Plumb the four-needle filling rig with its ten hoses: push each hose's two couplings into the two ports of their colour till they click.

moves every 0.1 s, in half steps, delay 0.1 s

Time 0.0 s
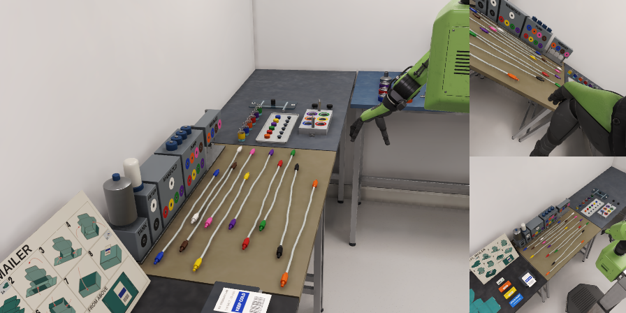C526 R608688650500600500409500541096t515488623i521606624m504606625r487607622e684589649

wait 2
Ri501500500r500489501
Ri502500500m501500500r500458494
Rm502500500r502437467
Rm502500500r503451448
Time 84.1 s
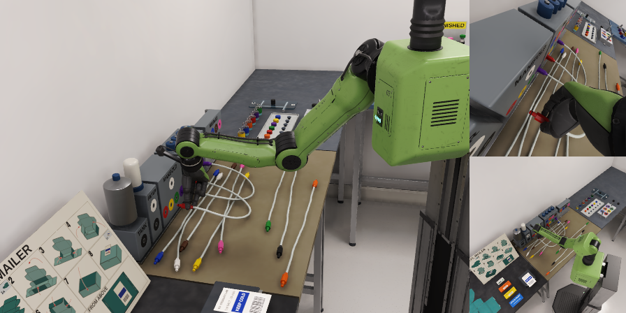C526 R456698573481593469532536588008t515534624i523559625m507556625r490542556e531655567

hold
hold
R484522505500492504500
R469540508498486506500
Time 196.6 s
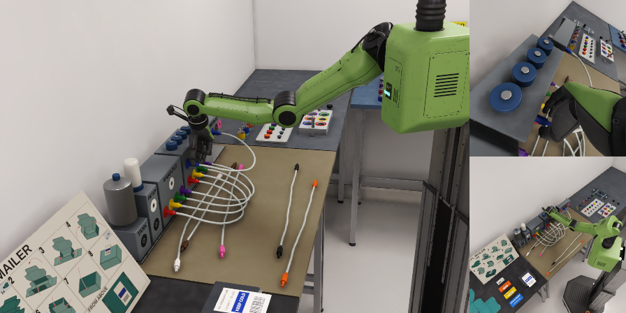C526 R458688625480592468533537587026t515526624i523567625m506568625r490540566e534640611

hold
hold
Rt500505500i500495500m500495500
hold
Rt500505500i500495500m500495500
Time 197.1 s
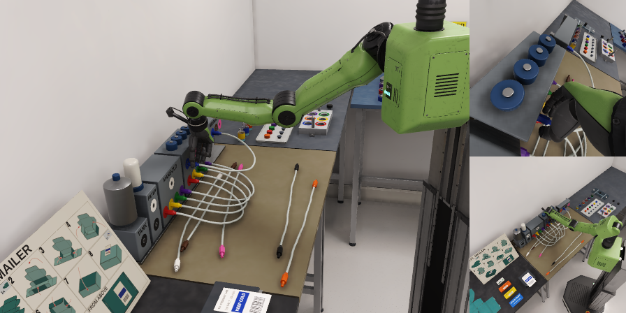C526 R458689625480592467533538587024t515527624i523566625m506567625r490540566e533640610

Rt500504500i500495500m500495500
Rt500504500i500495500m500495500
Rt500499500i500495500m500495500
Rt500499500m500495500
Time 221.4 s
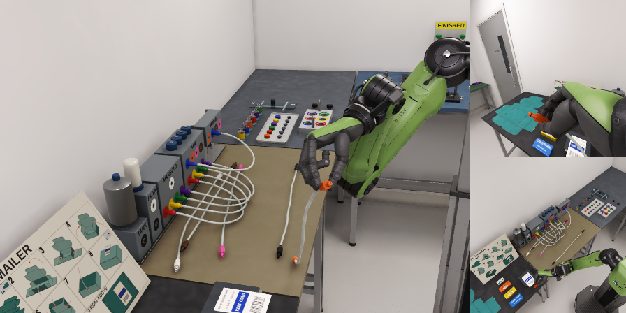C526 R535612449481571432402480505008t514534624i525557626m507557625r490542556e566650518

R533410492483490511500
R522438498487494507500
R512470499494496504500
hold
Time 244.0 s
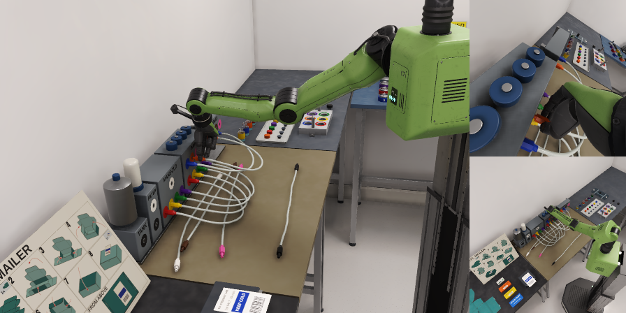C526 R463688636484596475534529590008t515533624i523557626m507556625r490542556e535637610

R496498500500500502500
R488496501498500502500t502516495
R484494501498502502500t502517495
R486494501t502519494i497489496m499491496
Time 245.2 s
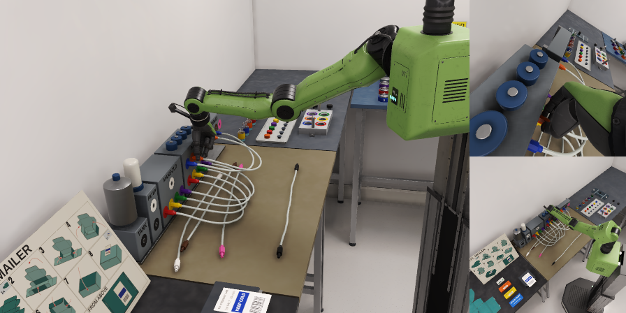C526 R460688636482595473535531588007t513535624i522557626m505556625r490542557e532634609

R464492498t510550466m498473483
Ri493469483m499472482
hold
hold
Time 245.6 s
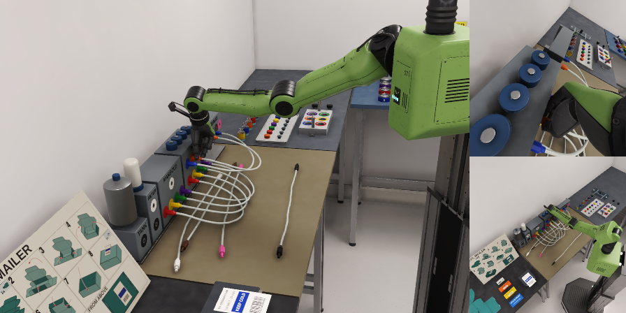C526 R459688636480594472534533588006t513536624i524558626m505556626r490543556e531632609

R476494498502498504500t510550467i493471485
R486496499502498502500t508540478i495477489m500480488r500499502
R494498502502498498500t504513495i498495496m500497496r500497506
R500498502500500496500t502493500i500508499m501510499r500498506
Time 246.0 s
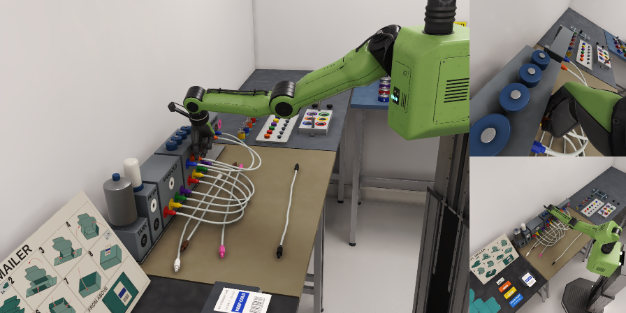C526 R459688636481594472534533588006t513536624i524558626m505556626r490543556e531633609

R502500502500500498500t502490501i501509499m502511500r500498507
R502498504t502489501i501509500m501510501r500499505
R504500504500500500500t501494501i500504500m501504501
R504496502t500499500
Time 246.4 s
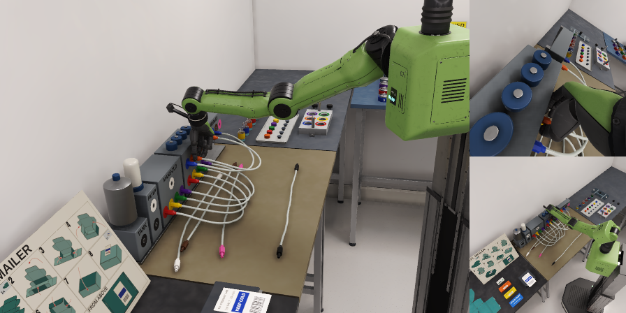C526 R459688636483595473534531588025t515527624i524567625m506567625r490540565e531633609

R506478504502500498500i500499500m500499500
R511458511504500496500i500499500
R531444516508498495500
R551446521514494495500
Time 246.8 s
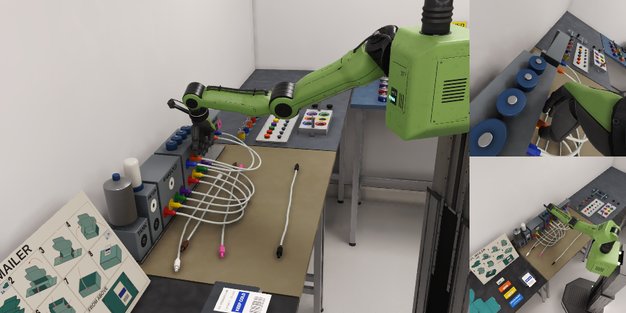C526 R461683638484595474535530589027t515526624i524568625m506568626r490540566e532633611

R560470538524480500500
R559500552532466502500
R553514552534456502500
R545512541534454502500
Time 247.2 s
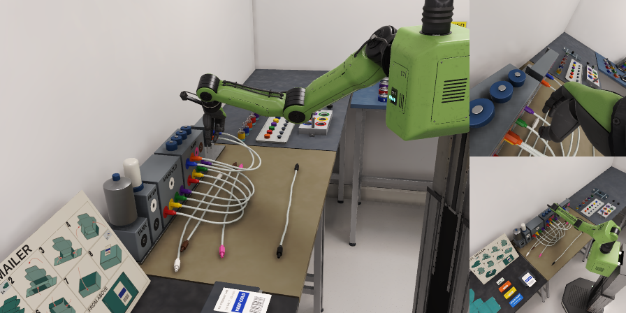C526 R472677646487598489522514596027t515526624i524567625m506568626r490540566e545642620

R542506525532452500500
R541504511530452498500
R538502499526452496500
R537500486524452494500
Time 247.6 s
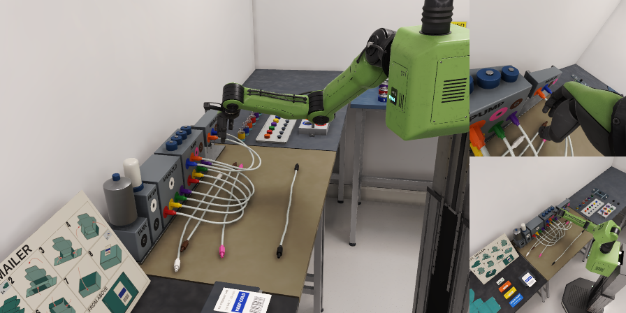C526 R482679653487599508487491599027t515526624i524567625m506568626r490540566e564648632

R538500475523450492500
R536500468521450491500
R530500468517460493500
R522502473510472495500
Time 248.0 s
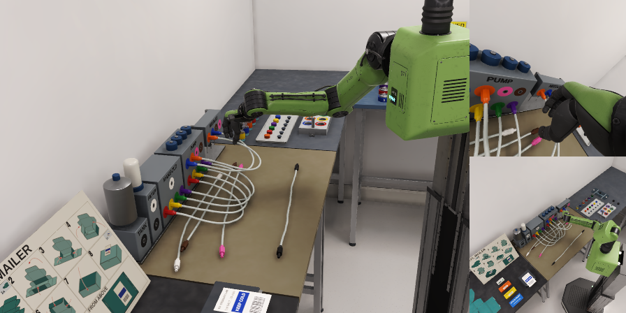C526 R490678650487597521452476585027t515526624i524567625m506568626r490540566e579646641

R511502483504486496500
hold
hold
hold
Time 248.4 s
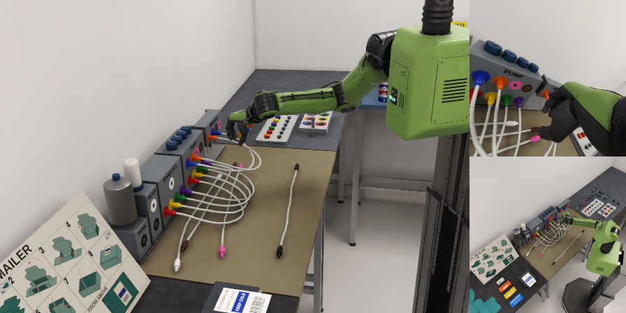C526 R493678646487596524441473576027t515526624i524567625m506568626r490540566e584644643

R500500500500500500500
B498500507
B495500520
B492500536
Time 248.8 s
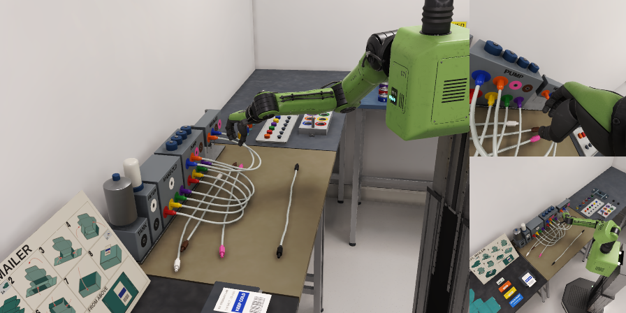C526 R493679646487596524441473576027t515526624i524567625m506568626r490540566e583645643

R500498498 B489499550
R498498496 B486499560
B484499568
B482499573
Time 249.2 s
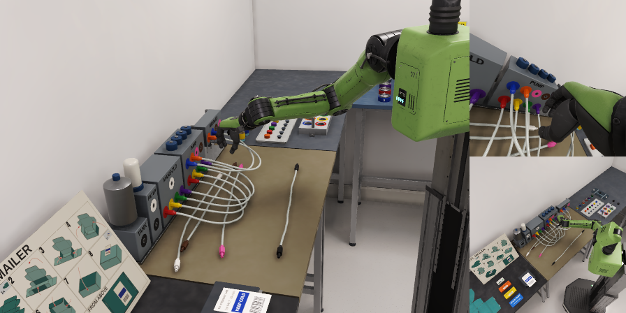C526 R484678628484596522431473567027t515526624i524567625m506568626r490540566e574645637

B482499577
R500500498 B482499576
B483499572
B484499565
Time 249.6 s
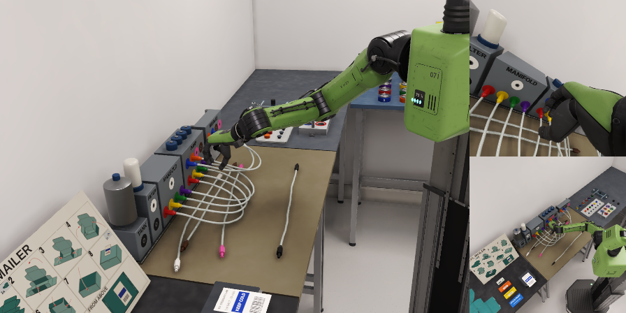C526 R475678598480596517418474551027t515526624i524567625m506568626r490540566e561645626

B487499555
R502500502 B490499543
B493500529
B497500514
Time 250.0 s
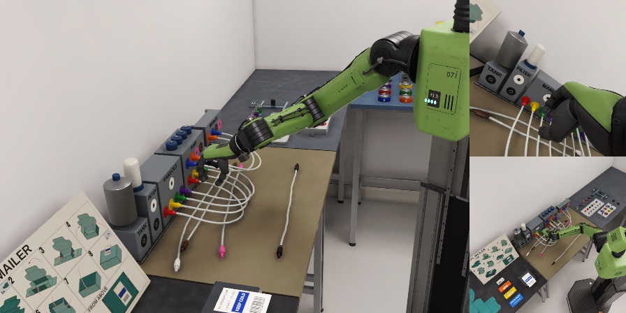C526 R474678574477596514411474537027t515526624i524567625m506568626r490540566e554645616

R500502502
hold
hold
hold
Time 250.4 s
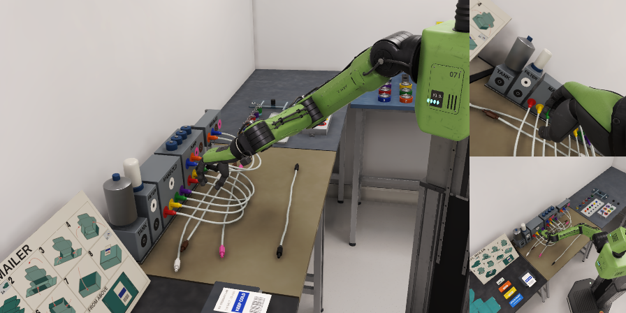C526 R474679570477596514410473534027t515526624i524567625m506568626r490540566e552645615

hold
hold
R486514495498500498500
R469532488494498496500
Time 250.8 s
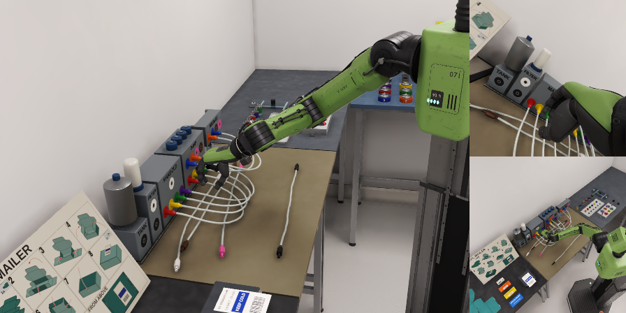C526 R474679570477596513410473535027t515526624i524567625m506568626r490540566e553645615

R453554479493498491500
R446568468491496489500
R451572457489494489500
R459568453489492489500
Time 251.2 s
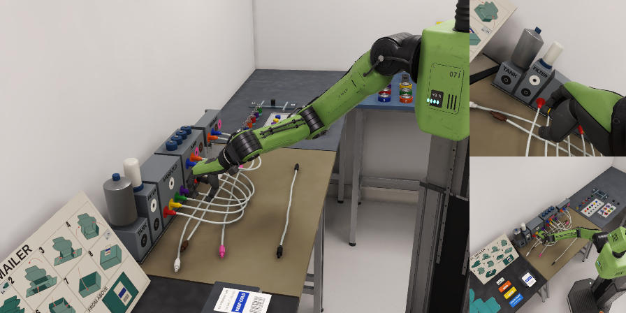C526 R465689566482598508408481534027t515526624i524567625m506568626r490540566e552651605

R473552460492492493500
R484534471494494496500
R493516485
hold
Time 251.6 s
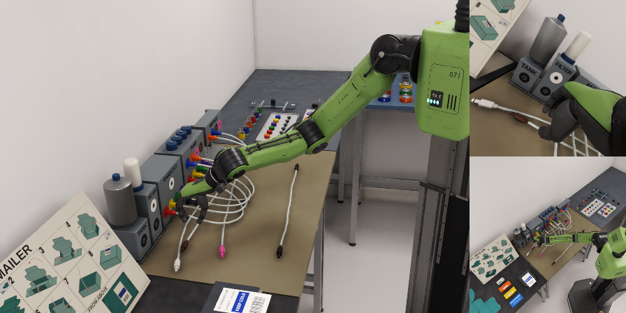C526 R459701557488599501405489530027t515526624i524567625m506568626r490540566e550656592

hold
hold
R489518489498496500500t500502500i500499500m500498500
R478538476496494498500t501510498i499496499m500495498r500501499
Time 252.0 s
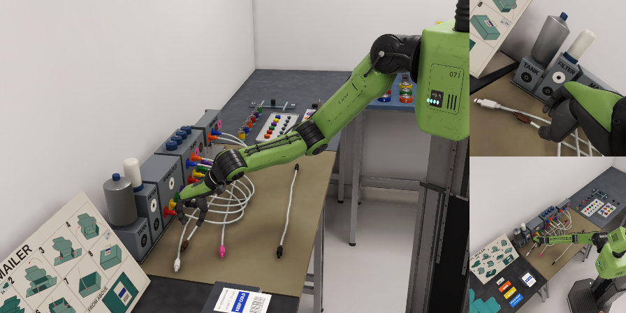C526 R459701557489599501405489530027t515526624i524567625m506568626r490540566e550656591

R478548472494494496500t500502500i500499500m500498500r500501500
R484542475496494496500t501510497i499495499m500495498r500500499
R495534486496496498500t499498501i500499501m500500501r500500501
R506522494t500504499i500498499m500498499r500499500
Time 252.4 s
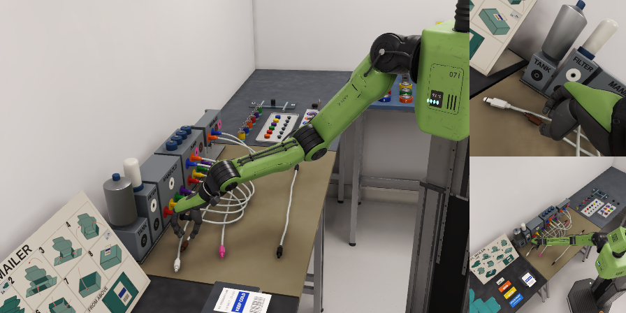C526 R454710552492600497404493526017t516532623i523564625m506564625r490541565e548657583

R516512497498498500500t499495502i501501501m500501501r500500501
R520504495
R512506499
R500512500t500499500
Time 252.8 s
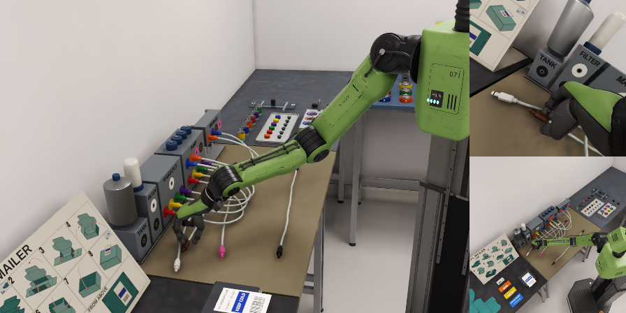C526 R457713550492600495403493525018t515531624i524565626m506563625r490540566e549658583

R494514502500500498500
R496516502i500498499
hold
hold
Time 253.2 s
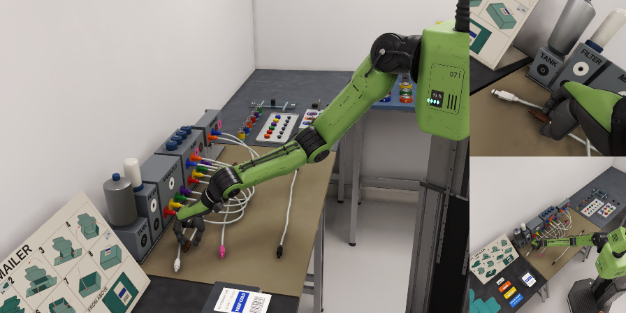C526 R456715550492600495403493525019t515530624i524564626m506564625r490540566e549658582

R498506502t501504500i500496500m500495500
hold
Ri500496500m500495500
Rt501504500i500496500m500495500
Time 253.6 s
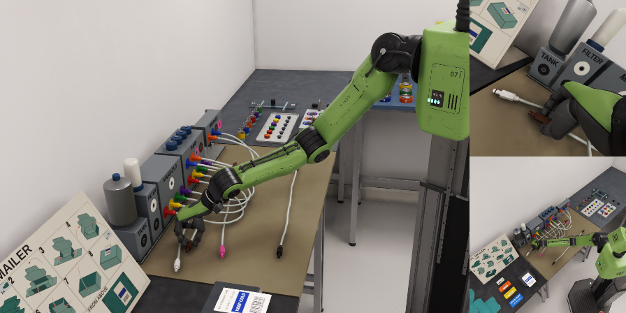C526 R457715550492600495403494525013t514532624i524560625m506560625r490540566e549658582

Rt501499500i499500500m500495500
Rt501504499i499498499m500498499
Rt502515495i498492497m499493496r500500498
Rt503524491i498488496m499489494r500500497
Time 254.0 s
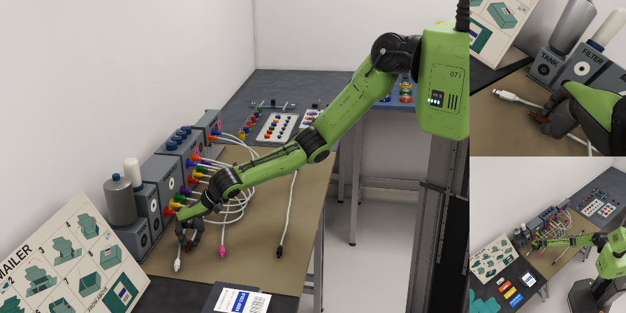C526 R456715550492600495403494525011t514532624i524559625m506557626r490540566e549658582

Rt503526490i498488496m499488494r500500497
Rt503525491r500500497
Rr500500497
Rr500500497
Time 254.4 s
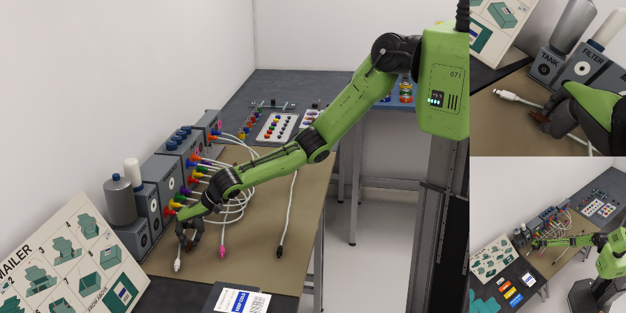C526 R456715550492600495403494525008t514534624i523558625m506556625r490540562e549658582

Ri498488495r500500497
R498488498
R499454488500502502500r500501497
R502420466496502506500
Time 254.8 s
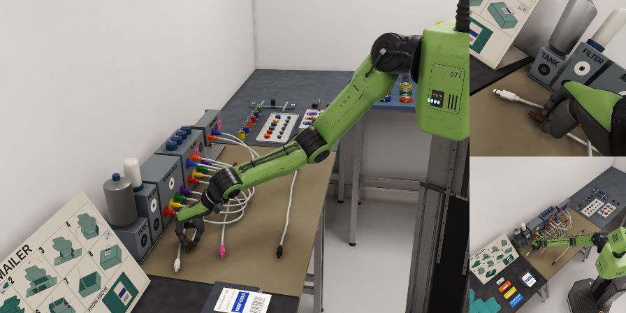C526 R457714550493600495403494525008t514534624i524558625m506556625r490540559e549658582

R510402441491500507500
R515398421485500507500r500501499
R518402413481498507500
R522408411480498507500
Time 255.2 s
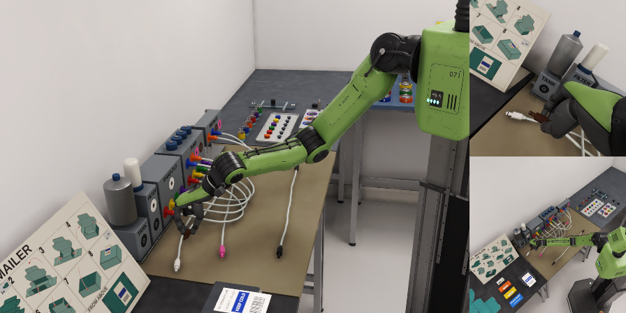C526 R458695539488599489404491526008t514534624i524558625m506556625r490542556e548658581

R524410411478496506500
R528408414478496506500
R532406416478496506500
R537402420476496506500
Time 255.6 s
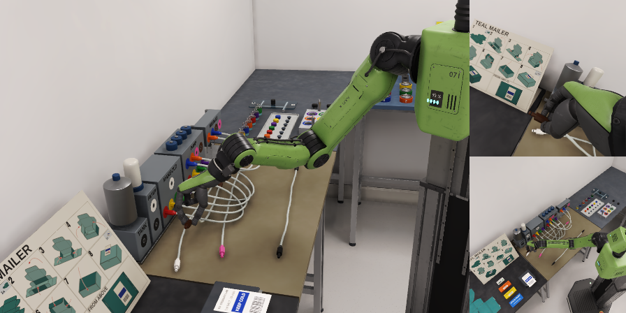C526 R463676520483595474404490526008t514535624i524558625m506556625r490542556e547658573

R539400426475496508500
R545400433475494508500
R548398439476494506500
R554396446476494506500
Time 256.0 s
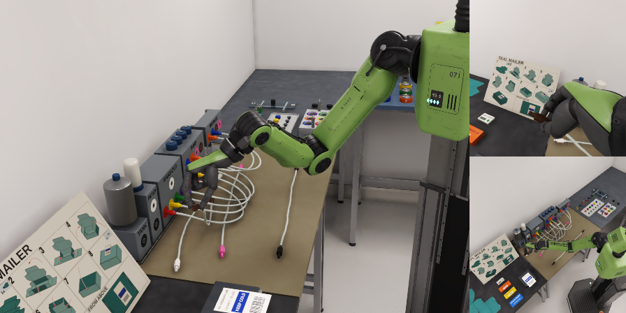C526 R471654504479588456404489524008t514535624i524558625m506556625r490542556e547658564

R557396452476494506500
R561396458474494506500
R567394464472494506500
R570396471472494506500
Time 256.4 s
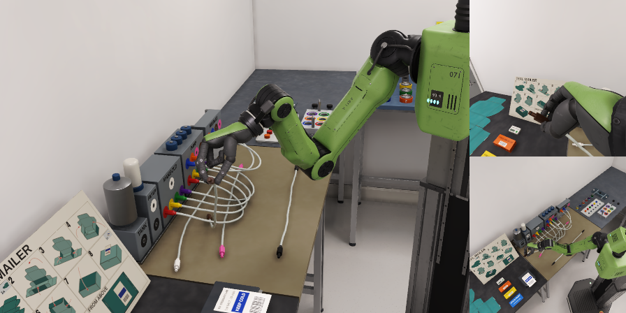C526 R483631493477577440403488523008t514535624i524558625m506556625r490542556e547656553

R576398479474492506500
R579402487473492508500
R581404493471492508500
R572420499474492506500
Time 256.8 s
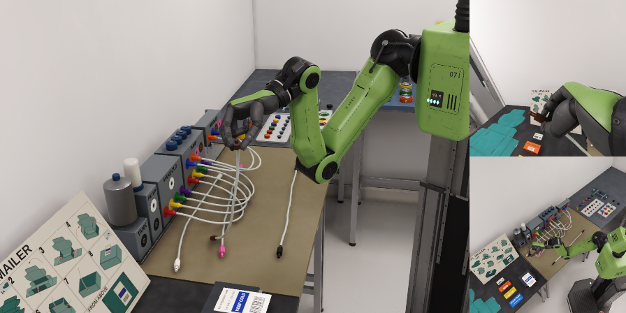C526 R498609488476562425403487520008t514535624i524558625m506556625r490542556e547652542

R556442502480494505500
R536466500488496501500
R516486499
hold
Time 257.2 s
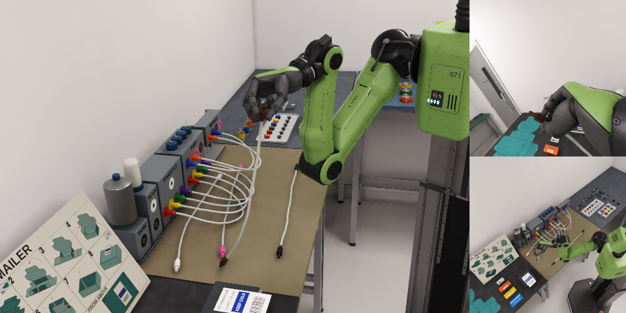C526 R510595488477549416403487519008t514535624i524558625m506556625r490542556e547649534

hold
R500500500
B499500499
B496500492
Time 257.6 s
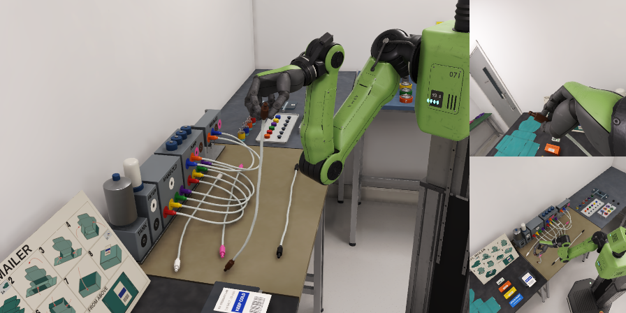C526 R511595488478548415403487518008t514535624i524558625m506556625r490542556e548649534

B490500479
B483501465
R503496508 B477501453
B472501443
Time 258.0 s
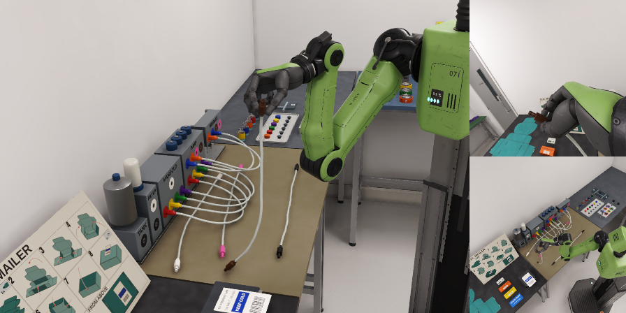C526 R510595497473549417404487524008t514535624i524558625m506556625r490542556e550649541

R504498504 B468502435
B465502428
B464503424
B463503422
